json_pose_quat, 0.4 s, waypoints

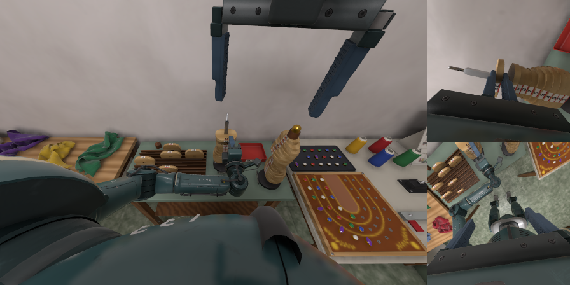R 288 15 1340, 0 0 -100, 0 -100 0, 110. L 545 92 990, 94 33 1, 1 0 -100, 13. Base. Head 18 46. Camera 106 25 1432, 66 22 -72, 32 -95 0
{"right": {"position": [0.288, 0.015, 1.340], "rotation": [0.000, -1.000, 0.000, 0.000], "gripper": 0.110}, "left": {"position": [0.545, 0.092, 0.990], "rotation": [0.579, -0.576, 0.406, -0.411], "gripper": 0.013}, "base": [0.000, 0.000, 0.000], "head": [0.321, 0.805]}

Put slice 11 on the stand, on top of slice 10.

{"right": {"position": [0.288, 0.016, 1.340]}, "left": {"position": [0.545, 0.092, 0.984], "rotation": [0.577, -0.574, 0.408, -0.414], "gripper": 0.009}}
